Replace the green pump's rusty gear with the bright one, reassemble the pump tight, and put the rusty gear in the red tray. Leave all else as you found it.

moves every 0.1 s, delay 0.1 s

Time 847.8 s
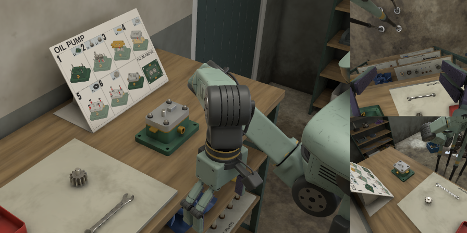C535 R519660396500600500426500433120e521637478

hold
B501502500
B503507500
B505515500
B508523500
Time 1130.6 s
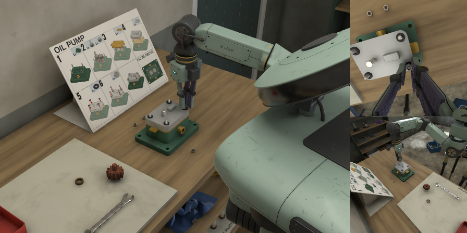C535 R506685532500600500584500555011e584643490

R500500501500556500500e499501501
R500500501500557500500e500499499
R500500501500557500500e500500500
R501500500500557500500e500499500
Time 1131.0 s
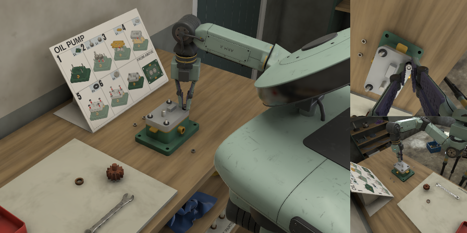C535 R505685532500600500597500475011e584643491

R501500500500556500500e500500500
R501500500500558500500e499498499
R501500500500557500500e499500500
R501500500500554500500e500500500
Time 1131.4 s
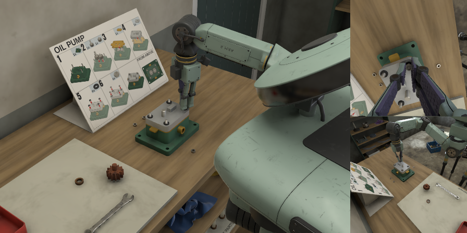C535 R506685532500600500546500411011e584643490

R501500500500542500500
R500500500500528500510e500499500
R500500500500515500508
hold
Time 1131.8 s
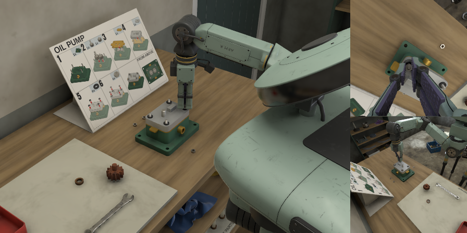C535 R506685532500600500494500400014e584642490

hold
R500500500500496500500
R500500500500477500500
R500500500500456500500e499517510
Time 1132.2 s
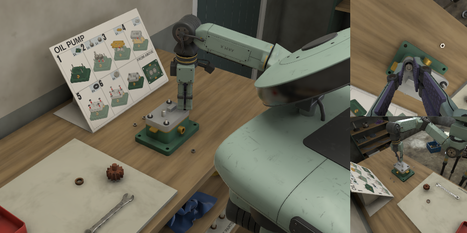C535 R506685532500600500498500400019e584643490

R500500500500445500500
R499500500500443500500
R499500500500443500500
R500500500500443499500e498505503
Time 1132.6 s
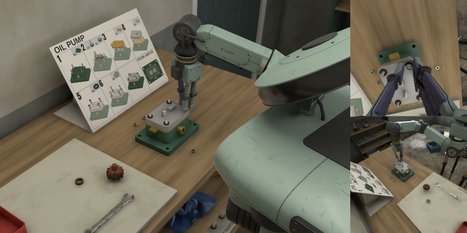C535 R506685532500600500569500428019e584650494

R500500500500443499500
R500500499500442500500e500496498
R500501499500444500500
R501500499500444500500e501499499
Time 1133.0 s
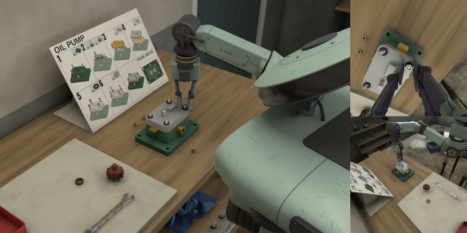C535 R506685532500600500600500503019e583652495

R500500500500444500500e501499499
R500500500500444500500e501501500
R500500500500444500500e500499500
R500500500500443500500
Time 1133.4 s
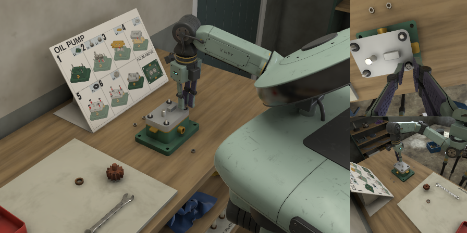C535 R506685531500600500566500575019e583652495

R500500500500442500500e501499499
R500500500500445500500
R501500500500458500500e500503501
R500500500500472500500e501499499
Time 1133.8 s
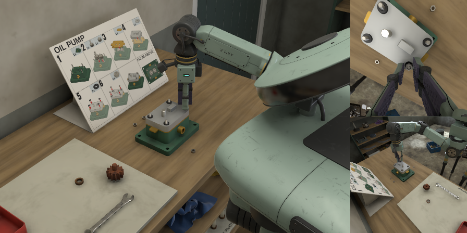C535 R506685531500600500491500600019e583652495

R500500500500485500500
hold
hold
hold
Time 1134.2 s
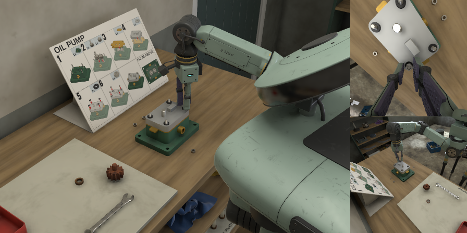C535 R506685531500600500472500596019e584652495

R500500500500501500481
hold
R500500500500500500500
hold
hold
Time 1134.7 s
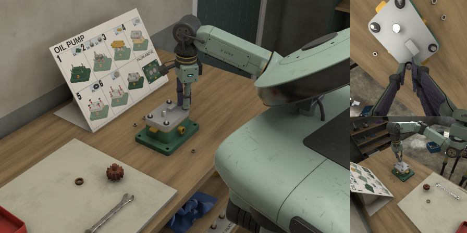C535 R506685531500600500473500596013e584652495

hold
hold
hold
R500500500500512500500
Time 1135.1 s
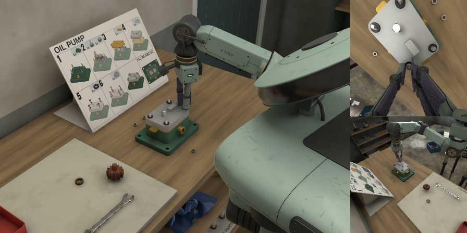C535 R506685531500600500473500596012e584652495

R500500501500535500500
R500500501500551500500
R500500501500556500500
R500500501500556500500
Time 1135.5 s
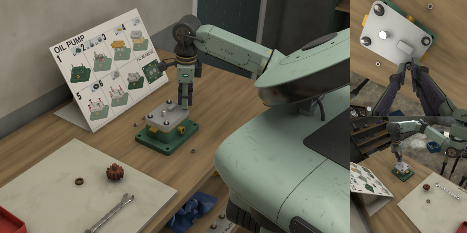C535 R506685531500600500516500599012e584649493

R500500501500557500500e499488494
R500500501500556500500e499492496
R500500501500556500500e500499500
R501500501500557500500e500498499
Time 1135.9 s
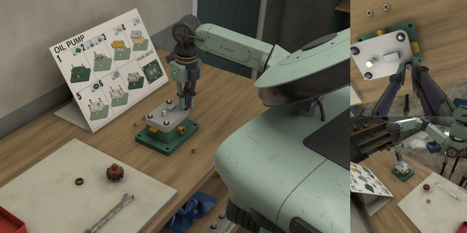C535 R506685531500600500583500555012e584643490

R501500501500557500500e500501500
R501500501500558500500e499498499
R501500501500558499500e499500501
R501500501500558499500e500499500
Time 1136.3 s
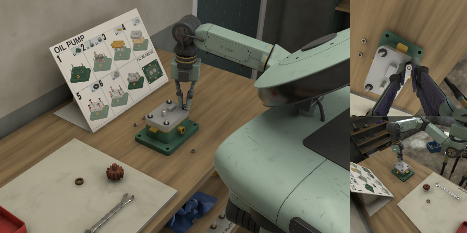C535 R505685532500600500597500476012e584643490

R501500501500557500500e500503502
R501500501500558500500e500499499
R501500500500557500500e499501501
R501500500500550500500
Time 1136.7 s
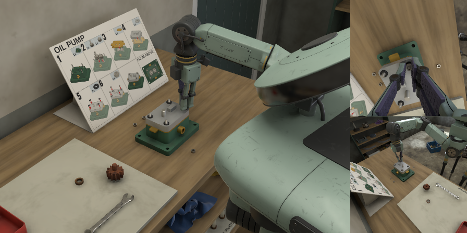C535 R505685532500600500548500412012e584643491

R501500500500536500500e499495498
R501500500500522500510
R501500500500509500508
hold
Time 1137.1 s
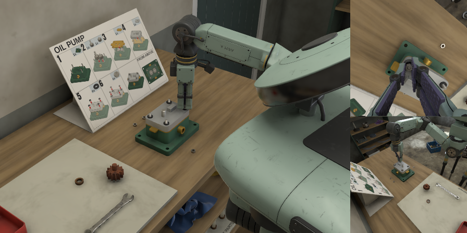C535 R506685532500600500493500400012e584642490

hold
R500500500500487500500
R500500500500465500500
R499500500500450499500
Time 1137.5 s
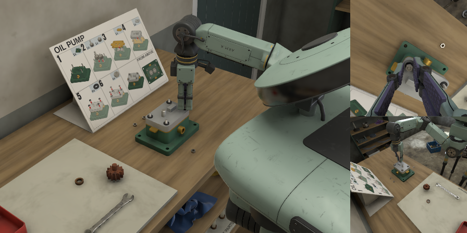C535 R506685532500600500498500400020e584642490

R499500500500444499500
R499500500500442500500
R500500500500443500500
R500501499500443500500e499510505
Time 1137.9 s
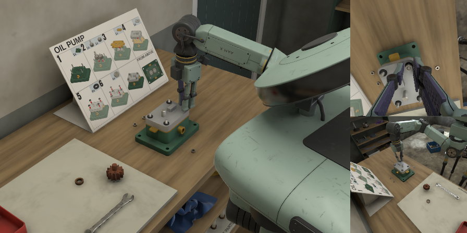C535 R506685532500600500569500428020e584649494

R500501499500443500500e500505502
R500500500500443500500e499501501
R500500500500443500500e499499500
R500500500500443500500
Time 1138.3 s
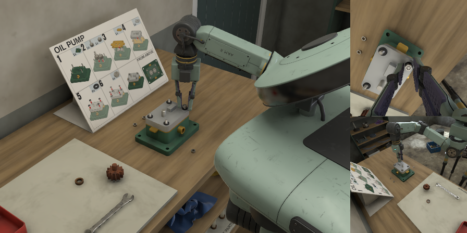C535 R506685532500600500600500502020e584652495

R501500500500444500500e501499499
R500500500500442500500e500498499
R500499499500443500500e500495498
R500500500500446500500
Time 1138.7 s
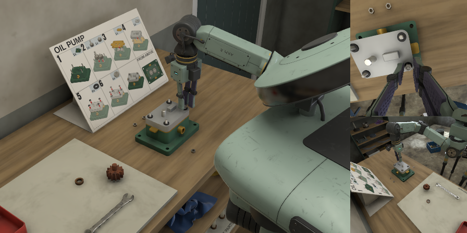C535 R506685532500600500565500576020e584652495

R501500500500454500500e500504502
R500501500500468500500e500499500
R500500500500484500500
hold
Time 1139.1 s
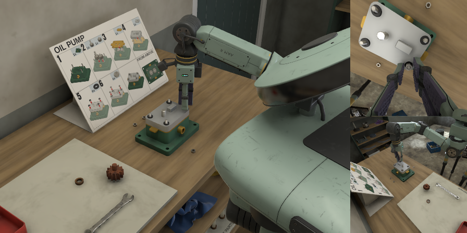C535 R506685532500600500505500600020e584652495

hold
hold
R500500500500500500480
hold
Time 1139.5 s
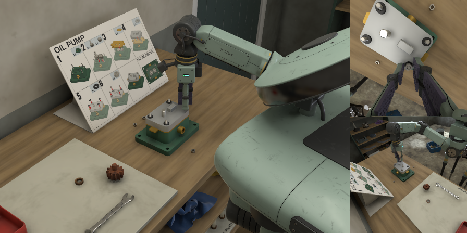C535 R506685532500600500501500600020e584652495

hold
hold
hold
hold
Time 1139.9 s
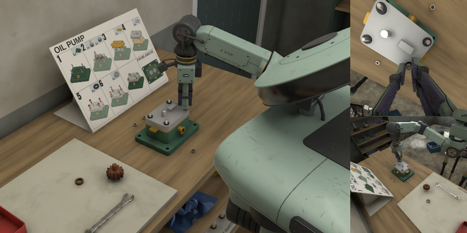C535 R506685531500600500501500600012e584652495

hold
hold
R500500501501513500500
R500500501501535500500
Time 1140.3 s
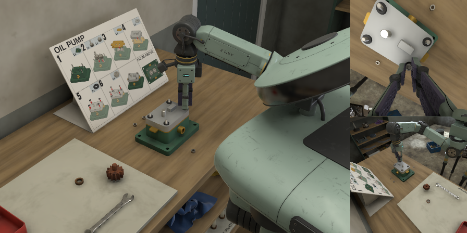C535 R506685531500600500503500600012e584652495

R500500501500552500500
R500500501500557500500
R500500501500557499500
R500500501500558499500e499489494
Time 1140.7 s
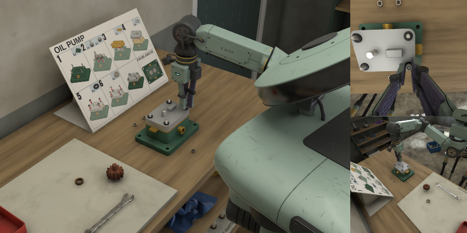C535 R506685531500600500568501573012e584647492

R500500501501558499500e500494496
R501500501501557499500e499499500
R501500501500558500500e500497499
R501500501500558500500e500500500
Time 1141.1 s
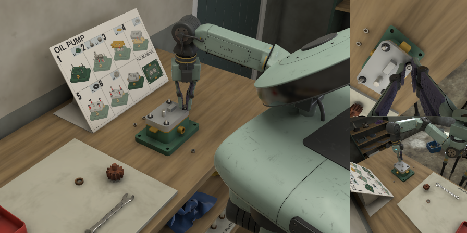C535 R505685532500600500600500498012e584644491

R501500501500557499500e500498499
R501500501500557499500e499501501
R501500501500556499500e500498499
R501500500500557500500e500500500
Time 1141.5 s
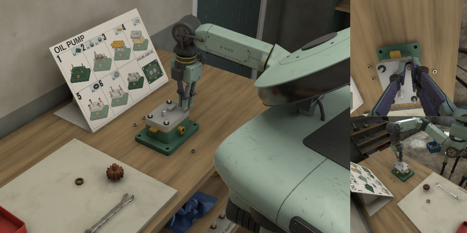C535 R505685532500600500565500424012e584643491

R501500500500553500500e500499499
R501500500500547499500e499501501
R501500500500533499510e500506503
R501500500500515500508
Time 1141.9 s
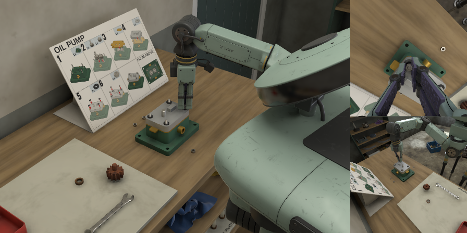C535 R506686532500600500498500400012e584643490

hold
hold
R499500500500487500500
R500500500500465500500
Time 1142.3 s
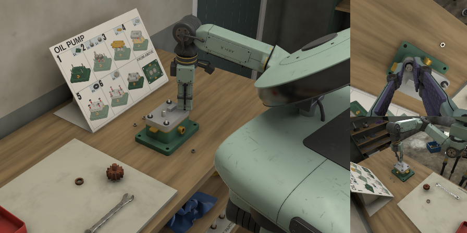C535 R506686532500600500493500400020e584645491

R500500500500449500500
R499500499500444500500
R499500499500443500500
R500501500500444499500e498506504
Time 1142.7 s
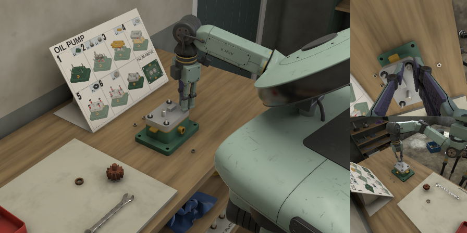C535 R506685532500600500561500421020e584650494

R500500500500443500500e499502502
R500500500500444500500e500496498
R500500500500443500500
R500500500500443500500e501499499
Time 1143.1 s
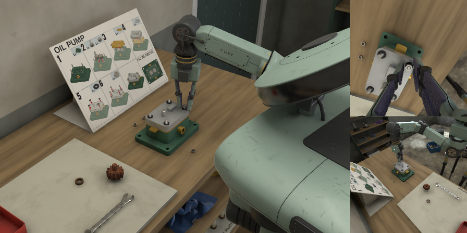C535 R506686532500600500600500492020e583652495

R500500499500442500500e501500500
R501500499500443500500e501500500
R500500500500444500500e500500500
R500500501500443500500
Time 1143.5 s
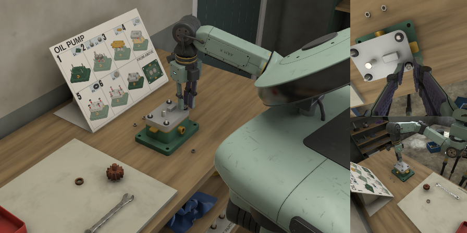C535 R506685532500600500572500569020e584652495

R500500500500443500500e500499499
R500500500500443500500
R501500500500451500500e501500500
R500500500500462500500e502495497
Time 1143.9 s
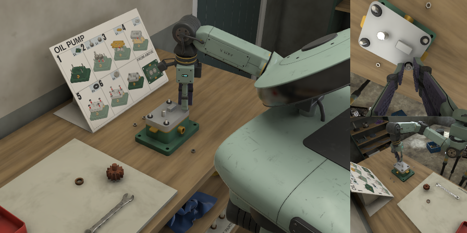C535 R506685532500600500498500600020e583653495

R500500500500477500500
hold
R500500500500498500500
hold
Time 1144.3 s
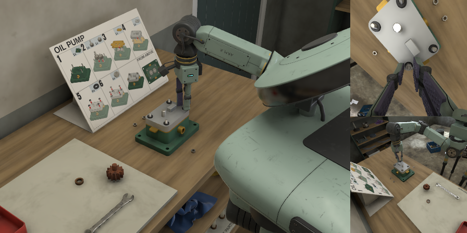C535 R506686532500600500470500595020e584652495

hold
hold
R500500500500500500480
hold
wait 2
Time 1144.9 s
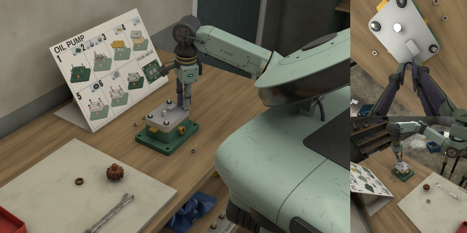C535 R506686531500600500470500595013e584652495

hold
hold
hold
hold
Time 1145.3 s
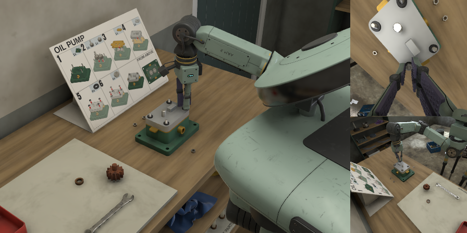C535 R506686531500600500470500595012e584652495

R500500500500504500500
R500500500500523500500
R500500501500544500500
R500500501500554500500
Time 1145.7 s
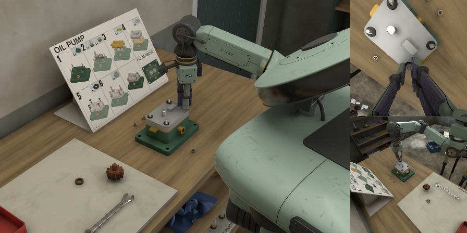C535 R506686531500600500492500600012e584651494

R500500501500558500500
R500500501500557500500e500486493
R500500501501558500500e499491496
R500500501501557500500e500498499
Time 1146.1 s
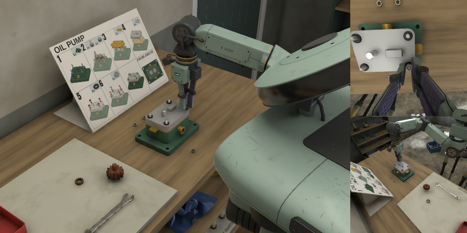C535 R506686531500600500569500573012e584644491

R500500501500557500500e499499500
R501500501500557500500e500500500
R501500501500557499500e499499500
R501500501500558499500e500504502
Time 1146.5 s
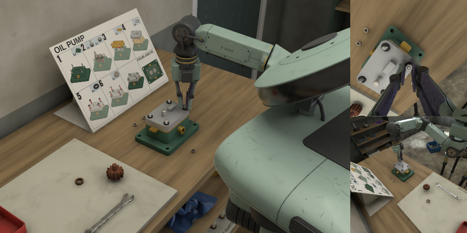C535 R505686532500600500600500499012e584643490

R501500501500558500500e500499500
R501500501500556500500e500501501
R501500501500557499500e500497498
R501500501500558499500e499498499
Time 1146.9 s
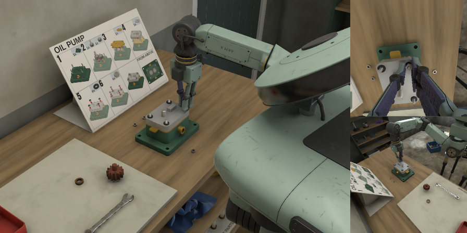C535 R505686532499600500566500425012e584644491

R501500500500555499500e500498499
R501500500500545500500
R501500500500530500510e500499499
R501500500500516500508
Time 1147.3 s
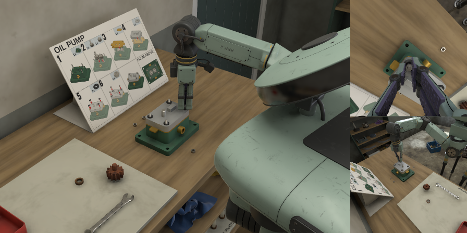C535 R506686532500600500500500400012e584642490

hold
hold
R500500500500496500500
R500500500500476500500
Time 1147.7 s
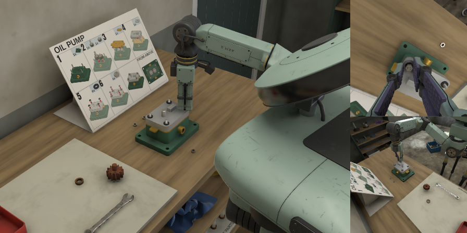C535 R506686532500600500492500400020e584643490

R499500500500456500500
R499500500500446500500e499520511
R500500500500443499500
R500500500500444499500
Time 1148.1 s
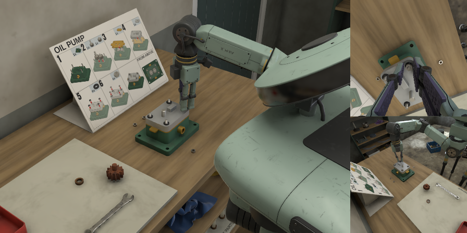C535 R506686532500600500553500415020e584648493

R500500499500444500500e499508504
R500500499500443500500e500503501
R500500500500443500500e500498499
R500500500500443500500e501499499
